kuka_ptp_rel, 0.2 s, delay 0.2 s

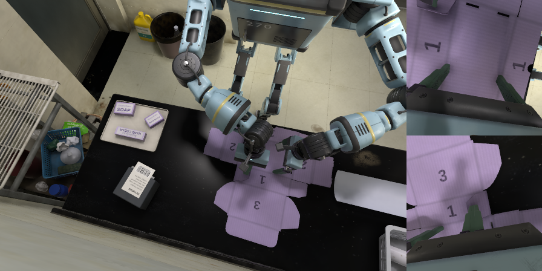R joints 103 2 -91 68 58 -76 71, 601 37 46, 34 0 -94, 0 -100 0, 0. L joints 96 42 -87 96 85 -64 -39, 507 148 17, 0 -35 -94, -100 0 0, 107. Torso joints 389. Base. Camera 845 -9 941, -35 -16 -92, -28 96 -5

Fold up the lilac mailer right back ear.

R: PTP_REL {A1 0.17, A2 -0.11, A3 -0.12, A4 -0.24, A5 0.27, A6 0.08, A7 -0.12}
L: PTP_REL {A1 -0.05, A2 -0.02, A3 -0.01, A4 -0.10, A5 0.03, A6 0.03, A7 -0.10}
